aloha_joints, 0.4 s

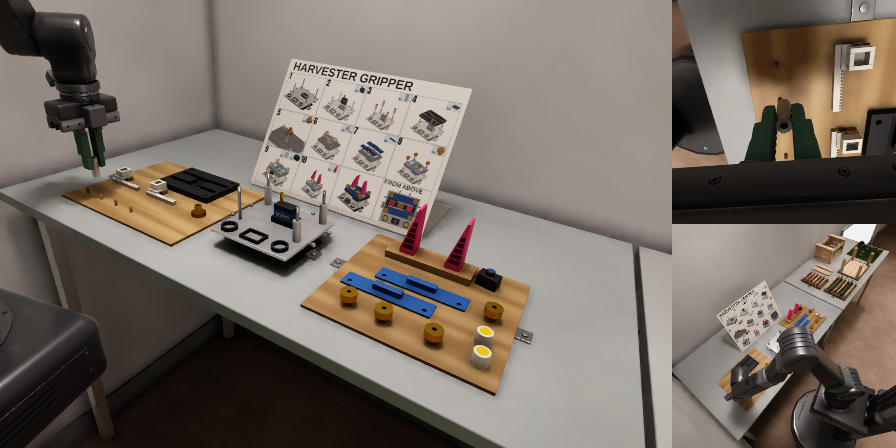R joints -32 43 92 0 45 -45, 498 197 76, 0 0 -100, 98 -22 0, 13. Torso joints 485. Base. Camera -116 -477 399, 85 24 -47, 31 -95 7
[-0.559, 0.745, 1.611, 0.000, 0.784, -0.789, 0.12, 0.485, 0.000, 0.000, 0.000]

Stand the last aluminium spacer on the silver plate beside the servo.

[-0.375, 0.631, 1.698, -0.003, 0.813, -0.970, 0.00, 0.485, 0.000, 0.000, 0.000]
